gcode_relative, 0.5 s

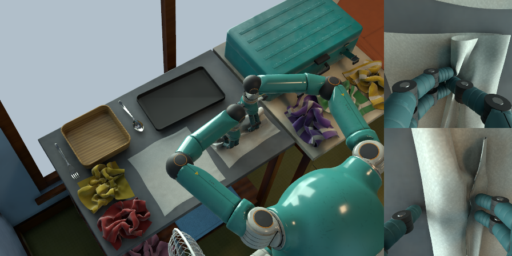R 549 -81 799, -6 1 -100, -100 2 6, 66, tips 0 -42 145, 12 41 147, -12 41 146. L 505 46 801, 8 0 -100, 100 3 8, 0, tips 0 6 145, 12 -2 147, -12 -3 147. Base. Camera -211 707 2466, 43 -29 -85, -53 -85 2

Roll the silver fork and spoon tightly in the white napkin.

T1 G91 G1 X0.0 Y0.0 Z0.0 A0.0 B0.0 C0.0 S47.6
T1 M100 (thumb) 0.0 7.4 0.0
T1 M100 (index) 0.0 -7.1 0.0
T1 M100 (middle) 0.0 -7.1 0.1
